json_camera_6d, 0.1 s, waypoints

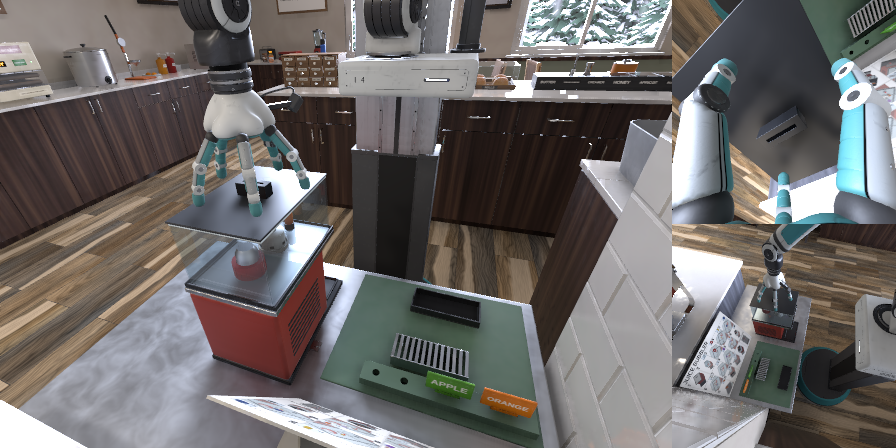R -144 -70 540, 4 84 54, -35 52 -78, 158, tips 0 -89 147, 86 -28 146, 53 72 147, -53 72 146, -86 -28 147. Base. Camera 576, -4 -85 -53
{"arm": {"position": [-0.144, -0.070, 0.540], "rotation": [0.937, 0.154, -0.314, -0.346, 0.520, -0.781], "gripper": 0.158, "thumb": [0.000, -0.089, 0.147], "index": [0.086, -0.028, 0.146], "middle": [0.053, 0.072, 0.147], "ring": [-0.053, 0.072, 0.146], "little": [-0.086, -0.028, 0.147]}, "base": [0.000, 0.000, 0.000]}

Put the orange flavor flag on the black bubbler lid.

{"arm": {"position": [-0.143, -0.078, 0.534], "rotation": [0.937, 0.146, -0.318, -0.346, 0.523, -0.779], "gripper": 0.152, "thumb": [0.000, -0.079, 0.147], "index": [0.080, -0.026, 0.146], "middle": [0.050, 0.068, 0.147], "ring": [-0.049, 0.068, 0.146], "little": [-0.081, -0.026, 0.147]}, "base": [0.000, 0.001, 0.000]}
